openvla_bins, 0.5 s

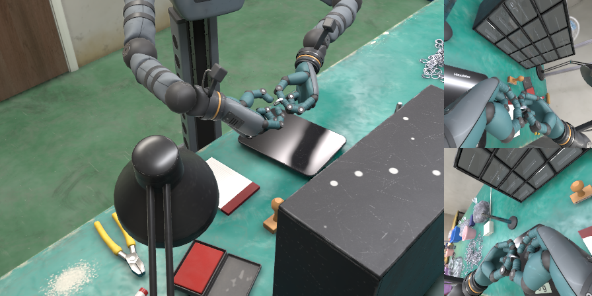R 118 -96 1071, 68 -38 62, 57 81 -13, 4, tips 17 33 106, 18 61 108, 6 43 72, -10 41 64, -22 40 57. L 123 -97 1074, -83 40 -39, -52 -82 25, 0, tips 17 -41 106, 19 -51 107, 7 -45 63, -10 -42 56, -22 -42 51. Camera 1581, -3 -75 -66

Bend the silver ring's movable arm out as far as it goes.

130 128 130 130 150 127 10 128 128 128 128 128 128 128 128 129 128 128 130 128 128 130 128 128 128 128 128 128 0 128 128 128 128 128 128 128 128 128 128 128 128 128 128 128
